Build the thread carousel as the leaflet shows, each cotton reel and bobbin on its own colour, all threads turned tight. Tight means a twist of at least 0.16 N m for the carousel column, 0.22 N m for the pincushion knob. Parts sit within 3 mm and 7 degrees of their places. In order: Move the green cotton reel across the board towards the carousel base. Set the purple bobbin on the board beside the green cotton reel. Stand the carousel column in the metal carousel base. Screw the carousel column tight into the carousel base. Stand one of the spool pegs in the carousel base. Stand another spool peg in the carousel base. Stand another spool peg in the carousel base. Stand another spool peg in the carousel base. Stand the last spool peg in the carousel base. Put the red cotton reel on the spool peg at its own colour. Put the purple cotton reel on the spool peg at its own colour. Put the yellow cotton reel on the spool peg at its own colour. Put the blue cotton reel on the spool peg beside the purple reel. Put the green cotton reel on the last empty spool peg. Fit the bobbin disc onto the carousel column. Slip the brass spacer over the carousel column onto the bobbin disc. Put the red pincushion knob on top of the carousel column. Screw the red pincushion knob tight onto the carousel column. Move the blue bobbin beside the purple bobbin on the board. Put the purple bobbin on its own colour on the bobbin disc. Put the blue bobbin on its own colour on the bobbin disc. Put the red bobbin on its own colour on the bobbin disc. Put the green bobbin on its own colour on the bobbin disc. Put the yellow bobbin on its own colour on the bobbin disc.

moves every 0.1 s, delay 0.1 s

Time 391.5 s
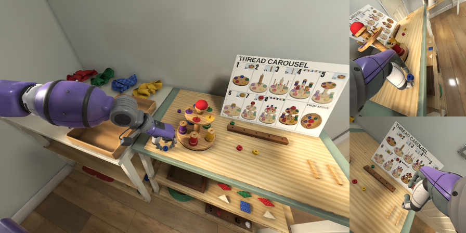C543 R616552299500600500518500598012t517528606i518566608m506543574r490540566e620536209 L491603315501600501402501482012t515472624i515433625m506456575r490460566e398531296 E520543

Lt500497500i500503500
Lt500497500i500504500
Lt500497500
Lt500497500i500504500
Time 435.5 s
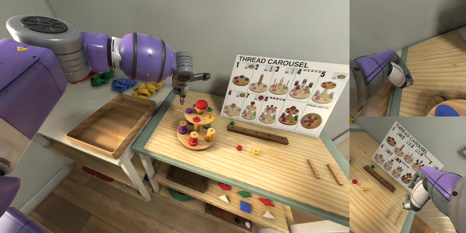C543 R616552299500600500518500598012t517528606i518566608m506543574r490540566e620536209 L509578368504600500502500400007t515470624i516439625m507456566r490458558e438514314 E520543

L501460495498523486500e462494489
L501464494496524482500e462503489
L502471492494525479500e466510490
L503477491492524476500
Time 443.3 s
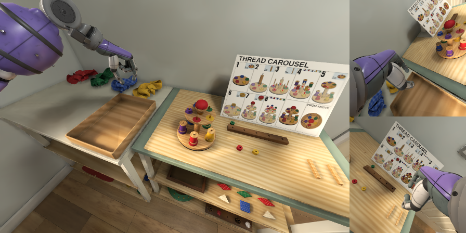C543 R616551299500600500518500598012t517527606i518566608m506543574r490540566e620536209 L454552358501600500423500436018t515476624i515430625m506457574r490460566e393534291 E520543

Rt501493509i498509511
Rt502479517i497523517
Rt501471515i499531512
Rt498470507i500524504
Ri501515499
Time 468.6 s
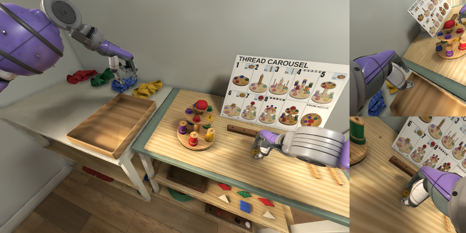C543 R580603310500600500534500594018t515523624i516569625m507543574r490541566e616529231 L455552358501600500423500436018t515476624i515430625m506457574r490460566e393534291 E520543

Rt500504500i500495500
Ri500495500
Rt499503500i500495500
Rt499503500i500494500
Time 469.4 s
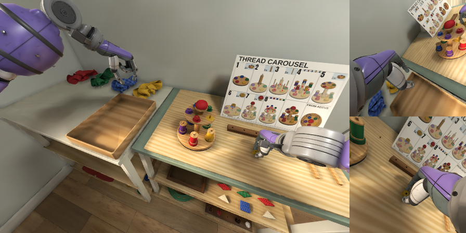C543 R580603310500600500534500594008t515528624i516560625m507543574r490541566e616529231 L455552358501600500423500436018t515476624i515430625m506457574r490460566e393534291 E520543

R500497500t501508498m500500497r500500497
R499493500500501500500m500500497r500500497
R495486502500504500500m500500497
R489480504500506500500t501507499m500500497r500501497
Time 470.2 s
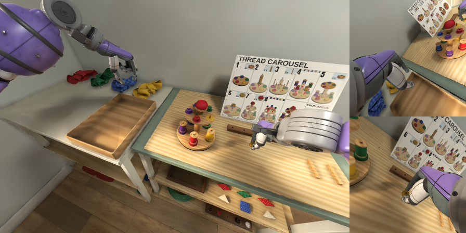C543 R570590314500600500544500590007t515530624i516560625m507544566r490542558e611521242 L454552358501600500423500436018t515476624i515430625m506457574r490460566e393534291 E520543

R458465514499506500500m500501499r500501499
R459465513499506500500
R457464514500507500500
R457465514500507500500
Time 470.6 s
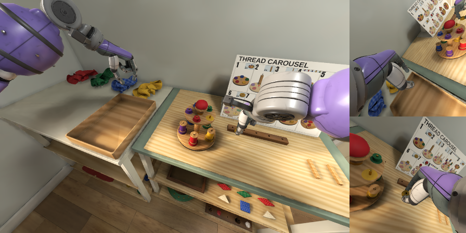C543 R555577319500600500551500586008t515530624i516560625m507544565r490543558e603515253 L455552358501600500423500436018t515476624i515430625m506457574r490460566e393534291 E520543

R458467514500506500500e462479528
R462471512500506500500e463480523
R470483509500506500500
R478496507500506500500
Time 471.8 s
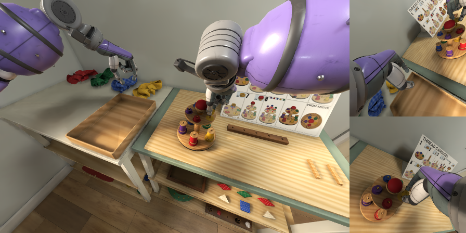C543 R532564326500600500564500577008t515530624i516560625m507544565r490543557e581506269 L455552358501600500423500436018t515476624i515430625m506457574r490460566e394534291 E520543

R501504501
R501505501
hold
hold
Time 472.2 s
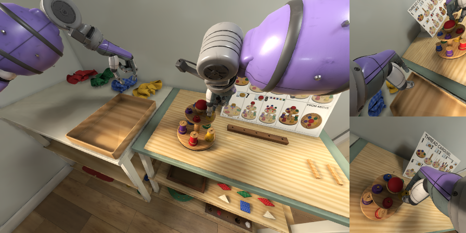C543 R532565326498600498564503577008t515530624i516560625m507544565r490543557e582507270 L454552358501600500423500436018t515476624i515430625m506457574r490460566e393534291 E520543

hold
R500501500
R500501499500500499500
R500503499
R499503500
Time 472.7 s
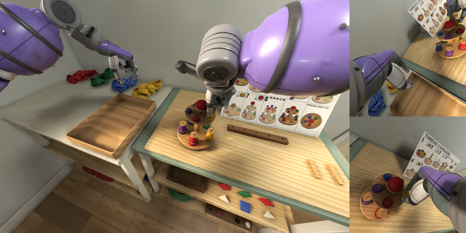C543 R532566326499600498564502577008t515530624i516560625m507544565r490543557e581507270 L454552358501600500423500436018t515476624i515430625m506457574r490460566e393534291 E520543

R499504500
R500505500
R500507500t502507498i501494499
R500508500
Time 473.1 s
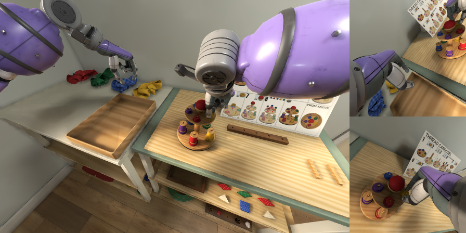C543 R532568326499600498564502577008t515530624i516560625m507544565r490543557e581508270 L454552358501600500423500436018t515476624i515430625m506457574r490460566e393534291 E520543

R500506500
R500504500
R500502500
hold
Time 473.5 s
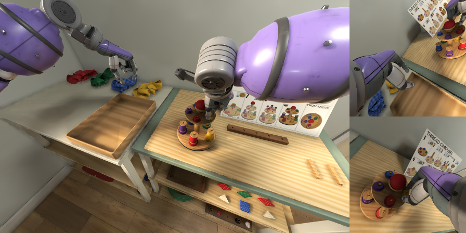C543 R532570326499600498564502577008t516530624i516560626m507544565r490543557e581509271 L455552358501600500423500436018t515476624i515430625m506457574r490460566e393534291 E520543

hold
Rt500503499i500497499
Rt500501500i500500501
Rt500499500i500501500
Rt500499500i500502500
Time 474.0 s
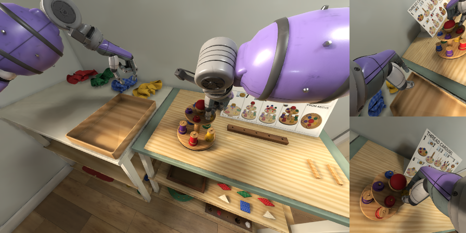C543 R532569326499600498564502577009t516529624i516561626m507544565r490543557e581509271 L455552358501600500423500436018t515476624i515430625m506457574r490460566e394534291 E520543

Rt500498500i500503500
Rt500497500i499504500
Rt500493500i499511500m500499503r500499503
Rt499495500i499512499m500498504r500498506
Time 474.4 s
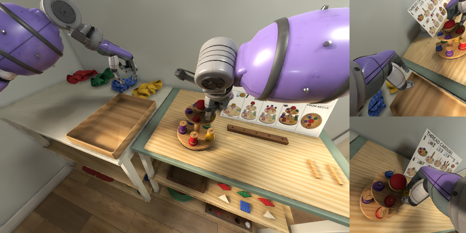C543 R532570326499600498564502577012t516527624i516562626m507544565r490543557e581509271 L454552358501600500423500436018t515476624i515430625m506457574r490460566e393534291 E520543

Rt499499500i499512500m500498505r500498506
Rm499500506r500499505
R500498500m499501505
R500492500
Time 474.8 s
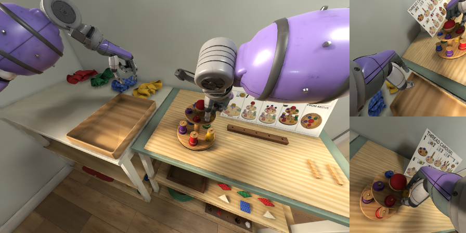C543 R532570326499600498564502577020t515523624i515574625m506543572r490541565e581509271 L455552358501600500423500436018t515476624i515430625m506457574r490460566e394534291 E520543

R504484499500499500500i500498500
R511476497500498500500i500495500m500500501
R523473493501497500500
R539474488501497500500i500497500r500500501
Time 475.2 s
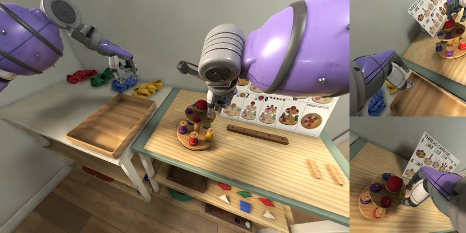C543 R535562325499600498563502578020t515523624i515573625m506543574r490541565e586505266 L455552358501600500423500436018t515476624i515430625m506457574r490460566e394534291 E520543

R551480484500498500500
R557485482500498500500e543500456
R558490482500497500500e539502453
R560493481500497500500
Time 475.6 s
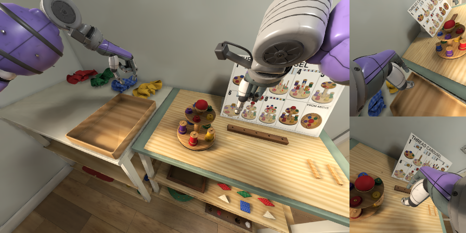C543 R556554318499600499560501580019t515523624i515571625m506543574r490541566e603505248 L454552358501600500423500436018t515476624i515430625m506457574r490460566e393534291 E520543

R559495481500497500500
R561496481
R559497482500498499500
R561498481500497499500
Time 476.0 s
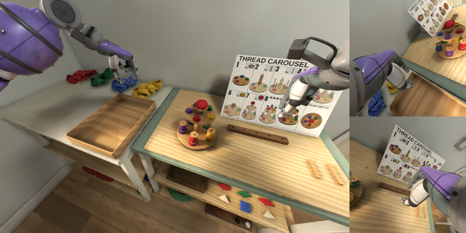C543 R581552310499600499557501582019t515523624i515571625m506543574r490541566e615511227 L454552358501600500423500436018t515476624i515430625m506457574r490460566e393534291 E520543

R558499482500497500500e513515456
R555499483500497500500e509513460
R549499485e506512467
R539500488500498499500e503509477
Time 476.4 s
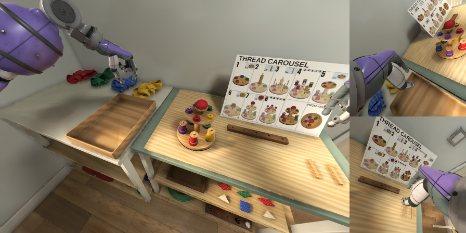C543 R606551303499600500553501585019t515523624i515571625m506543574r490541566e619517210 L454552358501600500423500436018t515476624i515430625m506457574r490460566e393534291 E520543

R527500491500498499500
R517500495500498500500
R509500497500499500500
hold
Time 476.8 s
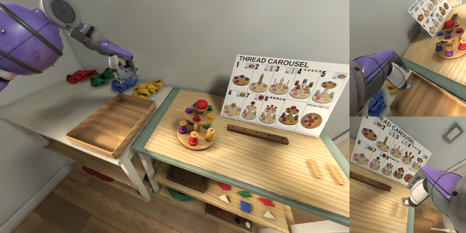C543 R616551299500600500550501586019t515523624i515571625m506543574r490541566e620519206 L454552358501600500423500436018t515476624i515430625m506457574r490460566e393534291 E520543

hold
hold
hold
hold
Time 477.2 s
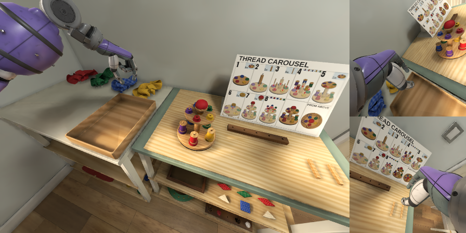C543 R616551299500600500550500586019t515523624i515571625m506543574r490541566e620519206 L454552358501600500423500436018t515476624i515430625m506457574r490460566e394534291 E520543

hold
hold
hold
hold
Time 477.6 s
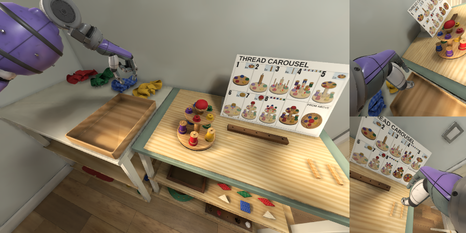C543 R616551299500600500550500586019t515523624i515571625m506543574r490541566e620519206 L454552358501600500423500436018t515476624i515430625m506457574r490460566e394534291 E520543

done
